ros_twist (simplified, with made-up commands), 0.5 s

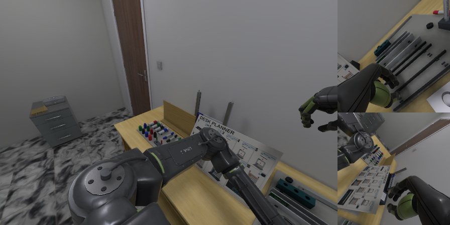R 549 61 478, 29 7 -95, -2 100 6, 11, tips 15 34 124, 23 60 126, 6 60 125, -10 40 66, -22 39 59. L 446 -47 76, -1 1 -100, -100 0 1, 12, tips 15 -33 124, 24 -60 125, 6 -60 126, -10 -40 66, -21 -39 60. Base. Head 56 32. Camera 75 69 678, 48 71 -52, 83 -56 0

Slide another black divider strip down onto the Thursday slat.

right_twist: {linear: {x: 0.000, y: 0.002, z: 0.000}, angular: {x: 0.00, y: 0.00, z: 0.00}}
right_gripper: {position: 0.012}
right_thumb: {thumb_x: 0.000, thumb_y: 0.000, thumb_z: 0.000}
right_index: {index_x: 0.000, index_y: 0.000, index_z: 0.000}
right_middle: {middle_x: 0.000, middle_y: 0.000, middle_z: 0.000}
right_ring: {ring_x: 0.000, ring_y: 0.000, ring_z: 0.000}
right_little: {little_x: 0.000, little_y: 0.000, little_z: 0.000}
left_twist: {linear: {x: 0.000, y: 0.001, z: 0.000}, angular: {x: 0.00, y: 0.00, z: 0.00}}
left_gripper: {position: 0.012}
left_thumb: {thumb_x: 0.000, thumb_y: 0.000, thumb_z: 0.000}
left_index: {index_x: 0.000, index_y: 0.000, index_z: 0.000}
left_middle: {middle_x: 0.000, middle_y: 0.000, middle_z: 0.000}
left_ring: {ring_x: 0.000, ring_y: 0.000, ring_z: 0.000}
left_little: {little_x: 0.000, little_y: 0.000, little_z: 0.000}
cmd_vel: {linear: {x: 0.020, y: -0.128}, angular: {z: 0.224}}
head: {pan: 0.00, tilt: 0.00}
